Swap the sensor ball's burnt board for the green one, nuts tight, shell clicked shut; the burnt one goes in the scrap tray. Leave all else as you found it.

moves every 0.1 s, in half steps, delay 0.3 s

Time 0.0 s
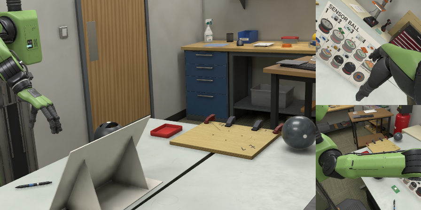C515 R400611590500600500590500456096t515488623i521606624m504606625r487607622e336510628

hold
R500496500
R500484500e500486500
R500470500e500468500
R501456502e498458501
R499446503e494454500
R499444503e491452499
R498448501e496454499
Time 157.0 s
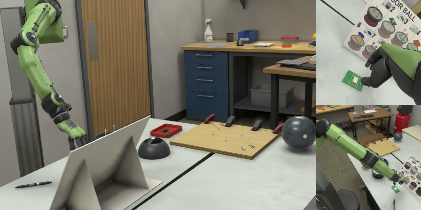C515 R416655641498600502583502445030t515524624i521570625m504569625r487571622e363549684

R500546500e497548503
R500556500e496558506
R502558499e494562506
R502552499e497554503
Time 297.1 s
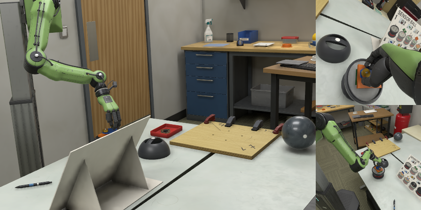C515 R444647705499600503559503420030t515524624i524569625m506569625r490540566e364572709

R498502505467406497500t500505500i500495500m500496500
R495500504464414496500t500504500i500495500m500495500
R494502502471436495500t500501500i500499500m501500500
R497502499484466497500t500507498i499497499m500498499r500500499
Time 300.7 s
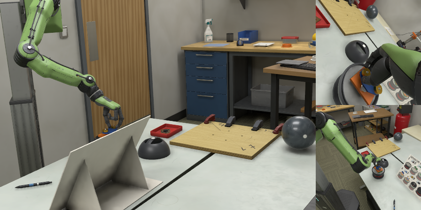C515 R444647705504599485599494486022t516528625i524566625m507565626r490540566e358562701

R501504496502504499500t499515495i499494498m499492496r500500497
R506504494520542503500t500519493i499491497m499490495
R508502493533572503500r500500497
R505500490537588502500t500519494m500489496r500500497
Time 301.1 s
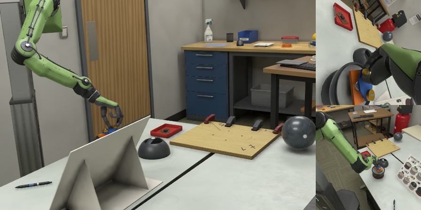C515 R444647706514595472596493525018t517530625i524563625m506563626r490540566e356560699

R505500490532598501500
R503502490526602501500r500500497
R501500491520604502500r500501497
R500500494513600502500
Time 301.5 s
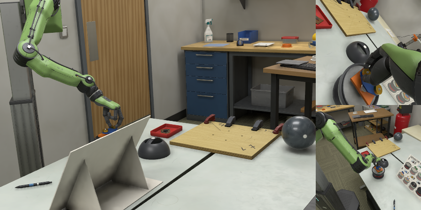C515 R444647706502600491596495472016t516531624i524561625m506563625r490540561e358562700

R499502496508594504500t500521493r500501497
R499502496504584505500t500519494i499495499m499492498r500501498
R497500499500562506500t501517495i499496499r500501498
R497500499499534504500t502519494m500491497r500501499
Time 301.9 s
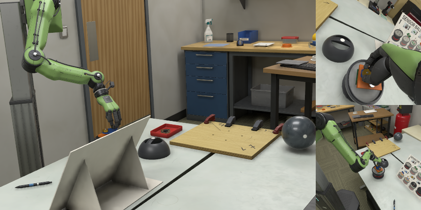C515 R445647705500600504552504414016t515530624i524560624m506562625r490541558e362570707

Rt501510497i499498499m500495498
Rt501500500i500500499m500499500r500499501
Rt500499500i500501500m500501500r500499501
Rt500498500i500503500m500503500
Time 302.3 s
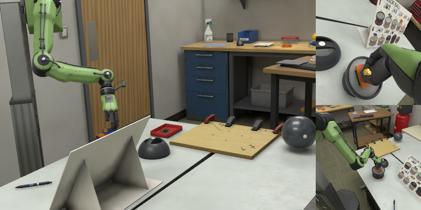C515 R445647705499600505516505401016t514530624i524560625m507562625r490543556e370576715

Rt500497499i500504500m500504499
R501500502500500500500t500495500i500507501m500506500r500499502
Rt500496500i500506501m500505500r500499505
R503500501t500498500r500499506
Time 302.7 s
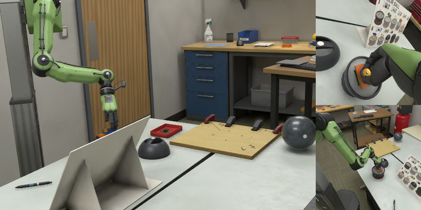C515 R444648705499600505516505401022t515526625i524563625m506564625r490542557e370576715

Ri500502500r500499506
Rt500501500r500500504
Rr500500503
hold
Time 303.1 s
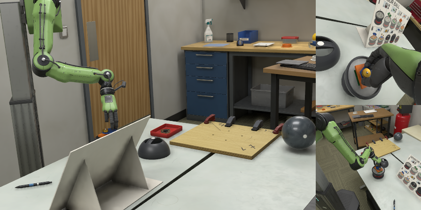C515 R444648705499600505515505401032t515523624i524569625m506570625r490540562e370576715

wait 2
R498500501499474498500
R496500501501448496500
R496500499498436494500
R498500501498440494500t500505500i500496500m500496500
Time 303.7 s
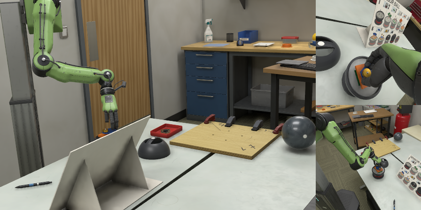C515 R445648705499600505516506401031t515523625i524570625m506570625r490540566e370576715

R501500502499462496500t500506500i500495500m500490500
R501500502i500495500m500495500
Rt500505500i500495500m500495500
Rt500500499i500495500
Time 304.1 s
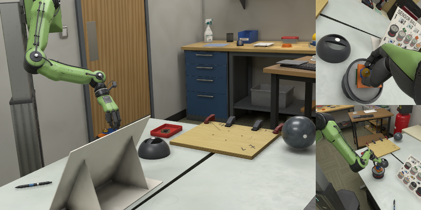C515 R444648705500600504554503416030t515524625i524569625m506569625r490540566e363571708

Rt501505498i499498499m500497499
Rt501511497i499497499m500495498r500500497
Rt502515496i499495498m499494497
R501500502500502500500r500500497
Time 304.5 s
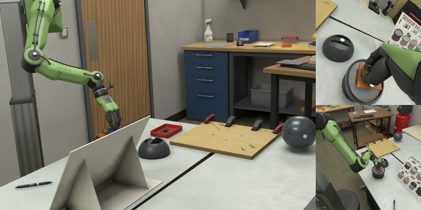C515 R444648705500600504559503419019t514528625i524563626m506563626r490540566e362570707

R500500500501516502500t502515496i499493498m500493497r500500497
R500500500503530501500
R502500499503540503500t502515496r500500497
R502500499501544504500r500501497
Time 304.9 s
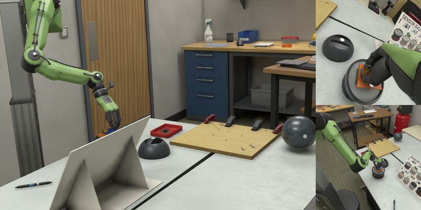C515 R444648705500600504558503419017t515530624i524563625m506561625r490540563e362570707

R500498500499542504500t505518495i498493498m499492497
R500498500499536504500t506520494m499491497r500501497
R500500500499526504500t507520494r500501498
R500500500501514502500t505515496i499494498m499493497
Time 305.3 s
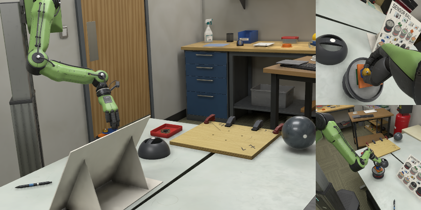C515 R444648705500600505535505406016t512530624i524562625m507561625r490541559e366574711

Rt502505499i500498499m500498499r500500501
Rt500499500i500501500m500501500
Rt500498500i500502500m500502500
Rt500497500i500504500m500504500
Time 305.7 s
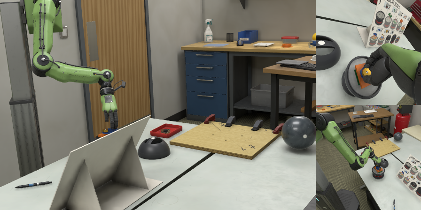C515 R444648705499600505516506401016t512530624i524562625m506561625r490542557e370576715

Rt500496500i500504500m500505500
Rt502495500i500505500m500506500r500499504
Rt503497500i500504500r500499505
Rm500503500r500499506
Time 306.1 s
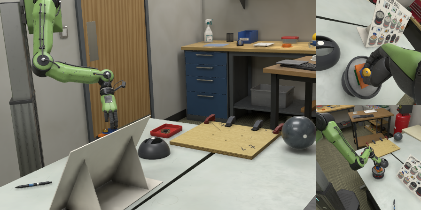C515 R444648705499600505516506401023t511527624i524565625m506565625r490542558e370576715

Rt502500500r500500504
Rr500500503
hold
hold
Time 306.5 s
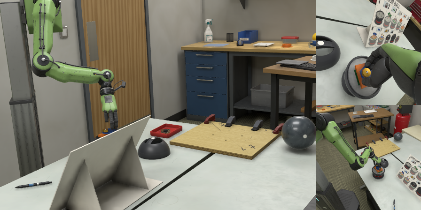C515 R444648705499600505516506401031t514523624i524570625m506570625r490540564e370576715

R500498500499474498500m500499500
R500500500501448496500
R497500499498438494500
R498500501498442494500t500504500i500497500m500496500
R499498503499462496500t500510500i500490500m500496500
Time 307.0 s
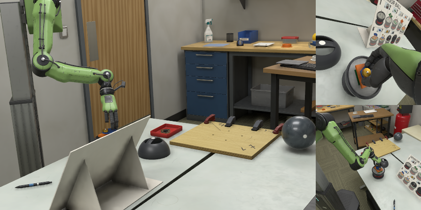C515 R444648705499600505523505403032t515523624i524570625m506570625r490540566e369576714

Rt500504500m500495500
R503500501500498500500t500504500i500496500m500495500
Rt500499500i500502500m500495500
Rt501505499i499498500m500499500
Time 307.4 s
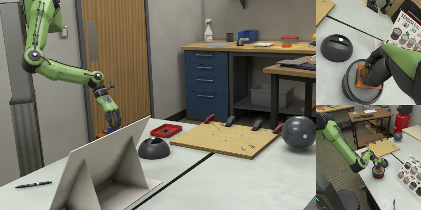C515 R444648705500600504558503419024t515527624i524566625m506567625r490541566e362570707

R498500501t502511497i499494498m500498498r500500498
Rt501510497r500500497
R500500500500502500500m500497498
R500500500501516502500t501511497i499494498m500496498r500500497
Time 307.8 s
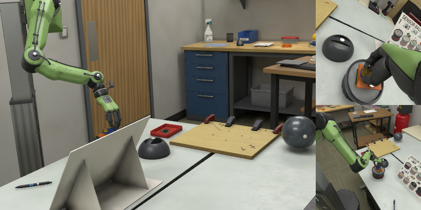C515 R444648705500600504559503419020t515528625i524564626m506563626r490541566e362570707

R500500500503530501500t501513496i499493498m500495498r500500497
R500500500503540501500
R500500500501544504500t503513497m499496499r500501497
R500498500499542504500
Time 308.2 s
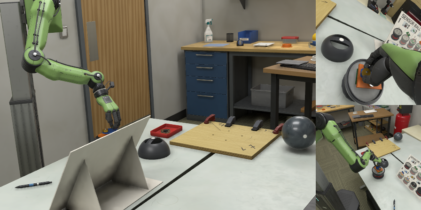C515 R444648705500600504555503417018t515530624i524563625m506563624r490541562e363570708

R500498500499536504500t505513497i498493498r500501497
R500500500499524503500t506515496i498491498m500495499
R502500499501514502500t505512497i498493499m500496499
Rt502504499i500498499m500499499r500500501
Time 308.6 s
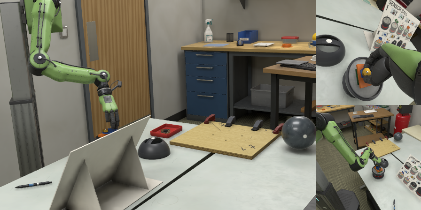C515 R444648705500600505528505404016t512531624i525562625m506562624r490541559e367575713

Rt501499500i500501500m500501500
Rt501498500i500503500m500503500
R500500500500500500500t501497500i500504500m500504500
Rt501496500i500505500m500505500
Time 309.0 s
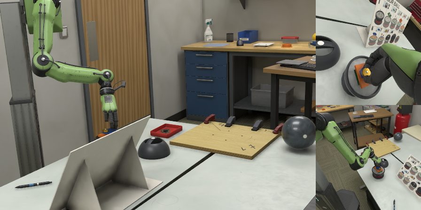C515 R444648705499600505516505401016t511530624i524562625m506562624r490542557e370576715

Rt503495500i500505500m500505500r500499504
Rm500504501r500499505
Rt503498500i499503500r500499506
hold
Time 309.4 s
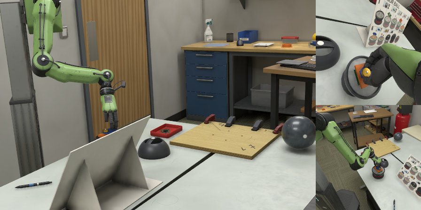C515 R444648705499600505516506401024t511527624i525566625m506566624r490542558e370576715

Ri499502500r500500503
Rm500501500
Rr500500501
hold
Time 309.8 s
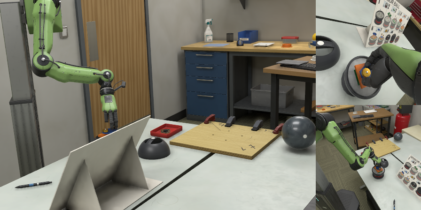C515 R444648705499600505516505401031t515523624i524570625m506570625r490540564e370576715

hold
R501480502497500499500
R503464501496498499500t500496500i500505500m500504500
R519470500497490499500i500504500
R538490499499482498500
R554510498502474499500
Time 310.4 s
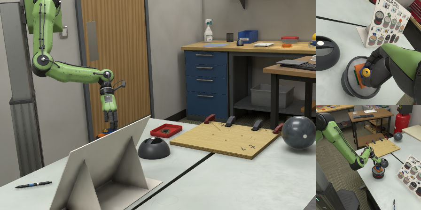C515 R444645705499600504516504401033t515523624i523571625m506571625r490540566e370575713

R563522497503470501500
R565526498502468499500
R564524496501468497500
R564524496499468498500
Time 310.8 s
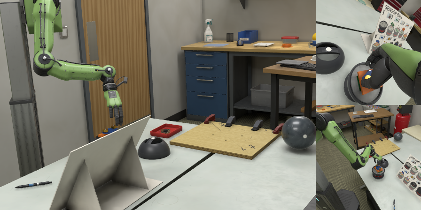C515 R451643704499600504528504404040t515519624i523575625m506574625r490540566e373575714

R564526496499466498500
R566526496497466497500
R564524496497468497500
R565524498495468498500
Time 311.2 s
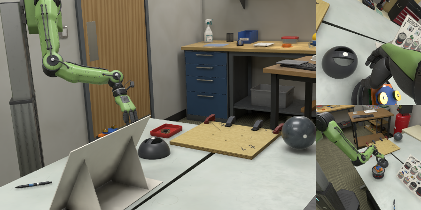C515 R465649704498600504549505413040t515519624i523575625m506574625r490540566e382578718

R563524497494468496500
R554520496494472496500
R540514499495478498500
R522506496
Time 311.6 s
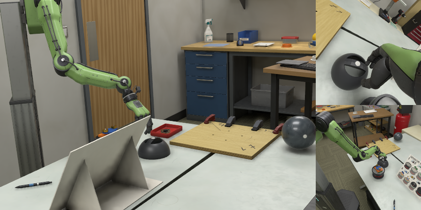C515 R479655703499600502569502428040t515519624i523575625m506574625r490540566e393579724

hold
hold
R498498501
R500502500
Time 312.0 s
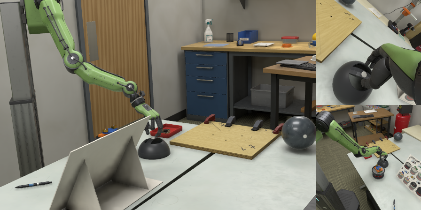C515 R488659703500600498580499439040t515519624i523575625m506574625r490540566e403577729

R498516501
R497530499503498501500
R497534499
R499528498503500501500
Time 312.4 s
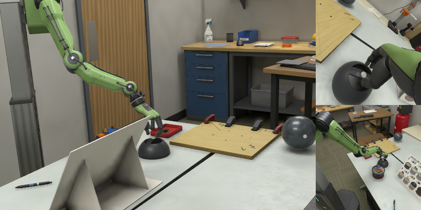C515 R488659703500600498580498439040t515519624i523575625m506574625r490540566e403577729

R500516500
hold
hold
Rt500504500i500496500m500496500
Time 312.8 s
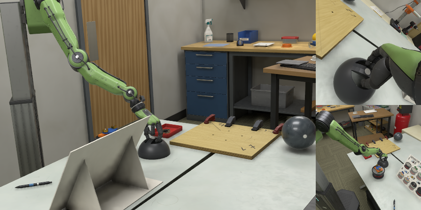C515 R488666703500600500580500440040t515519624i523575625m506574625r490540566e409576733

Rt500505500m500495500
Ri500496500
Rt500503500i500496500m500495500
Rt500503500i500496500m500495500
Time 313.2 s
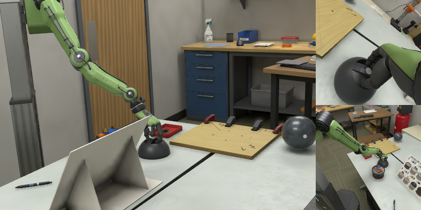C515 R488666703500600500580500440039t515520624i523574625m506574625r490540566e409576733

Ri500496500m500495500
Rt500503500i500496500m500495500
R500500500t500503500i500496500m500501500
Rt500503500i500496500
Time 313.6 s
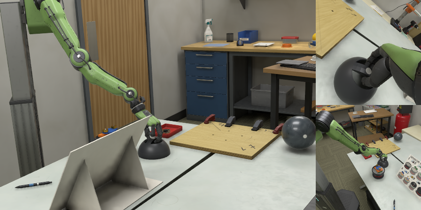C515 R488666703500600500580500440028t515525624i523568625m506567625r490540566e409576733

Rt500498500i500496500
Rt500501500i501500500m500499500
Rt501513497i499494498m500493498r500500499
Rt503526492i498489496m500487495r500500497
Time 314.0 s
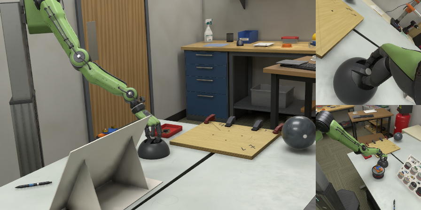C515 R488666703500600500580500440023t515527624i523564625m506566625r490540566e409576733

Rt504532487i498484494m499485493
Ri498484494r500500497
Rt503531487i498482493m499484493r500500497
hold
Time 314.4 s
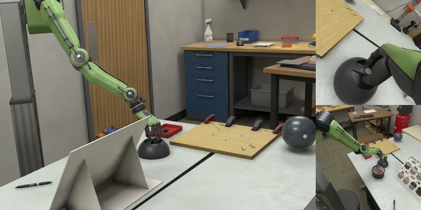C515 R488666703500600500580500440019t515530624i523563625m506564625r490541564e409576733

Rr500500497
hold
Ri496483494r500501497
hold
hold
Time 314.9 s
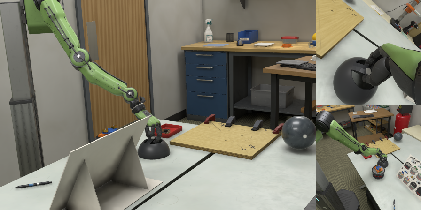C515 R488666703500600500580500440018t515530624i525562625m506563625r490541560e409576733

R501498502r500501498
hold
hold
hold
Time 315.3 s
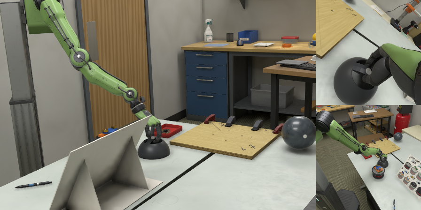C515 R488666703500600500580500440018t515530624i523563625m505563625r490542557e409576733

R500496500
R499488503
R494466506497500499500
R487446511497502499500
R481426517497502497500
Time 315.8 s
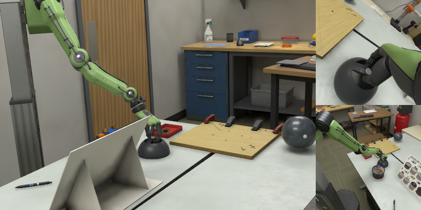C515 R488665703500600500580500440018t515530624i523563625m505563625r490542556e409576733

R475414526495502498500
R475406530495502498500
R473408533495502498500
R464414530496502499500
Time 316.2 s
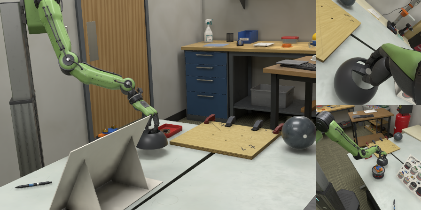C515 R485653705501600497579497439018t515530624i523563625m505563625r490542556e397578727

R449422524496504499500
R430440518497506497500
R414460509501508496500
R406482497501510497500
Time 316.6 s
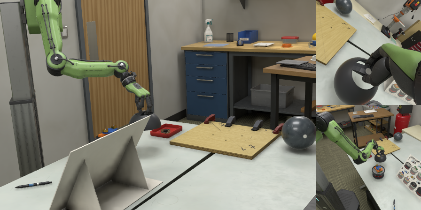C515 R476631711503600493578493437018t515530624i523563625m505563625r490542556e382575715

R402496488504510499500
R406506474504508499500
R409510460504508499500
R424510455504506499500
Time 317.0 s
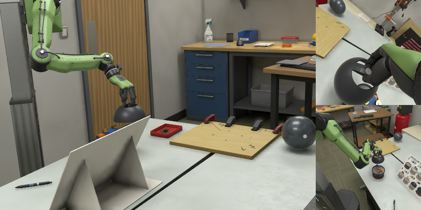C515 R459626711505600493574492433018t515530624i523563625m505563625r490542556e372569706

R444510456504504499500
R468508471504504501500
R485504488
hold
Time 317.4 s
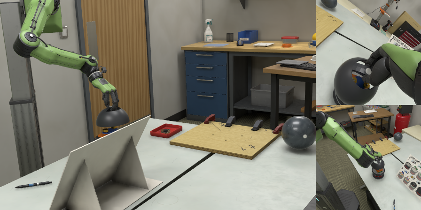C515 R442627703506600495570493429018t515530624i523563625m505563625r490542556e363550691

Rt502531487m500485494r500501500
hold
hold
hold
